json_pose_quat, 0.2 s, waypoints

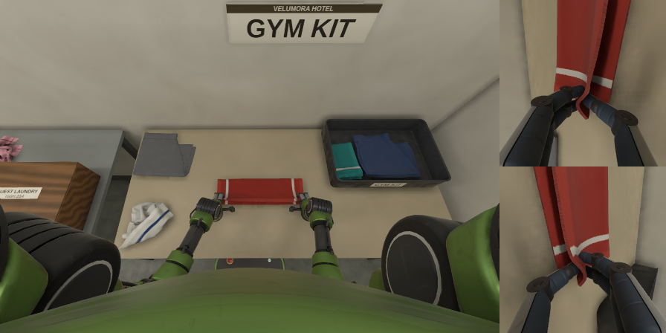R 408 -247 36, 70 7 -71, 71 0 71, 0, tips 0 -7 144, 12 3 146, -12 4 146. L 407 140 36, 71 -7 -71, -71 1 -71, 0, tips 0 6 144, 12 -5 146, -12 -5 147. Base. Head 0 64. Camera 93 0 1028, 44 0 -90, 0 -100 0
{"right": {"position": [0.408, -0.247, 0.036], "rotation": [0.248, 0.643, 0.663, 0.291], "gripper": 0.000, "thumb": [0.000, -0.007, 0.144], "index": [0.012, 0.003, 0.146], "middle": [-0.012, 0.004, 0.146]}, "left": {"position": [0.407, 0.140, 0.036], "rotation": [0.249, -0.642, 0.664, -0.292], "gripper": 0.000, "thumb": [0.000, 0.006, 0.144], "index": [0.012, -0.005, 0.146], "middle": [-0.012, -0.005, 0.147]}, "base": [0.000, 0.000, 0.000], "head": [-0.001, 1.117]}

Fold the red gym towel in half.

{"right": {"position": [0.407, -0.247, 0.036], "rotation": [0.249, 0.643, 0.662, 0.296], "gripper": 0.028, "thumb": [0.000, -0.023, 0.145], "index": [0.012, 0.021, 0.146], "middle": [-0.012, 0.022, 0.146]}, "left": {"rotation": [0.246, -0.643, 0.663, -0.295], "gripper": 0.028, "thumb": [0.000, 0.022, 0.146], "index": [0.012, -0.021, 0.147], "middle": [-0.012, -0.021, 0.147]}}
